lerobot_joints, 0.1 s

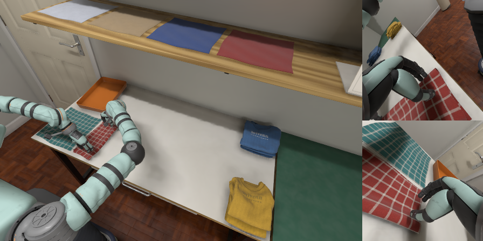R joints 95 36 -72 70 119 -61 -12, 617 23 845, 1 2 -100, 25 97 3, 31, tips 13 18 105, 18 61 105, 3 61 105. L joints 92 58 -76 118 110 -55 1, 432 27 843, -1 1 -100, 1 100 1, 31, tips 13 -18 104, 18 -61 105, 3 -61 105. Torso joints 144. Base. Camera 119 -574 1641, 64 22 -74, 37 -93 5
{"right_j1.pos": 94.9, "right_j2.pos": 36.0, "right_j3.pos": -71.7, "right_j4.pos": 70.1, "right_j5.pos": 119.4, "right_j6.pos": -61.2, "right_j7.pos": -11.7, "right_grip.pos": 38, "right_thumb_x.pos": 12.5, "right_thumb_y.pos": 17.8, "right_thumb_z.pos": 104.6, "right_index_x.pos": 17.8, "right_index_y.pos": 60.9, "right_index_z.pos": 105.2, "right_middle_x.pos": 3.0, "right_middle_y.pos": 61.1, "right_middle_z.pos": 105.4, "left_j1.pos": 91.9, "left_j2.pos": 57.7, "left_j3.pos": -76.1, "left_j4.pos": 118.3, "left_j5.pos": 109.7, "left_j6.pos": -55.0, "left_j7.pos": 1.1, "left_grip.pos": 38, "left_thumb_x.pos": 13.0, "left_thumb_y.pos": -17.6, "left_thumb_z.pos": 104.4, "left_index_x.pos": 18.0, "left_index_y.pos": -60.9, "left_index_z.pos": 105.2, "left_middle_x.pos": 3.4, "left_middle_y.pos": -61.2, "left_middle_z.pos": 105.1, "t1.pos": 143.8, "forward.pos": 0.0, "left.pos": 0.0, "turn_left.pos": 0.0}

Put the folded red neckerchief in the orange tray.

{"right_j1.pos": 92.7, "right_j2.pos": 37.6, "right_j3.pos": -70.3, "right_j4.pos": 69.1, "right_j5.pos": 120.5, "right_j6.pos": -62.2, "right_j7.pos": -15.4, "right_grip.pos": 38, "right_thumb_x.pos": 12.9, "right_thumb_y.pos": 17.5, "right_thumb_z.pos": 104.4, "right_index_x.pos": 17.8, "right_index_y.pos": 60.9, "right_index_z.pos": 105.2, "right_middle_x.pos": 3.8, "right_middle_y.pos": 61.9, "right_middle_z.pos": 105.4, "left_j1.pos": 91.9, "left_j2.pos": 53.3, "left_j3.pos": -77.0, "left_j4.pos": 116.4, "left_j5.pos": 105.6, "left_j6.pos": -53.7, "left_j7.pos": 3.9, "left_grip.pos": 39, "left_thumb_x.pos": 12.7, "left_thumb_y.pos": -17.5, "left_thumb_z.pos": 105.0, "left_index_x.pos": 18.0, "left_index_y.pos": -60.8, "left_index_z.pos": 105.2, "left_middle_x.pos": 3.3, "left_middle_y.pos": -62.0, "left_middle_z.pos": 105.4, "t1.pos": 143.7, "forward.pos": 0.1, "left.pos": 0.2, "turn_left.pos": 0.0}
